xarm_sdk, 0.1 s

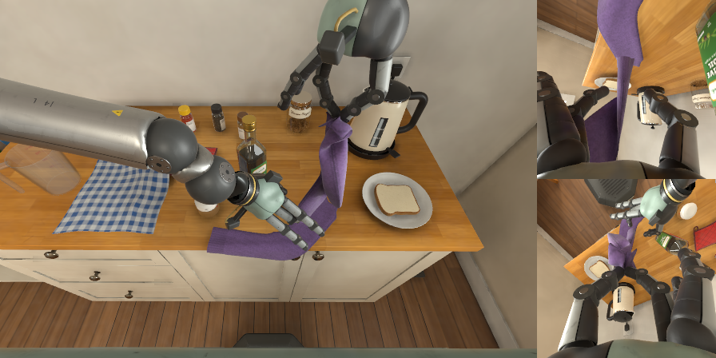R 429 -101 1328, 0 0 -100, 48 88 0, 0, tips 0 -12 146, 23 78 145, 0 4 147, -23 78 145. L 432 -47 1070, 30 -59 -75, 89 46 0, 50, tips 0 35 145, 23 -101 131, 0 -33 147, -23 -100 131. Base. Head 0 52. Camera 130 0 1546, 61 0 -79, 0 -100 0
right.set_servo_cartesian([429.0, -101.4, 1327.7, 179.9, 0.2, 151.6])
right.set_gripper_position(0)
right.move_thumb(0.0, -11.9, 145.7)
right.move_index(23.0, 77.7, 145.4)
right.move_middle(0.0, 3.9, 146.8)
right.move_ring(-23.0, 77.7, 145.4)
left.set_servo_cartesian([432.2, -47.0, 1069.6, -179.9, 41.2, 117.3])
left.set_gripper_position(340)
left.move_thumb(0.0, 34.9, 144.6)
left.move_index(23.0, -100.6, 131.0)
left.move_middle(0.0, -33.3, 146.9)
left.move_ring(-23.0, -100.1, 131.4)
base.move(0.0, 0.0, 0.0)
head.move(0.1, 52.0)

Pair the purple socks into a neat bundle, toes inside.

right.set_servo_cartesian([429.2, -101.4, 1327.6, 179.9, 0.2, 151.6])
right.move_thumb(0.0, 8.3, 135.6)
right.move_index(23.0, 77.7, 145.5)
right.move_middle(0.0, -22.6, 130.5)
right.move_ring(-23.0, 77.7, 145.5)
left.set_servo_cartesian([436.3, -56.7, 1054.2, -179.8, 41.2, 117.4])
left.set_gripper_position(336)
left.move_thumb(0.0, 34.5, 144.5)
left.move_index(23.0, -103.8, 127.8)
left.move_middle(0.0, -33.0, 146.8)
left.move_ring(-23.0, -103.0, 128.6)
base.move(-0.1, 0.0, 0.0)
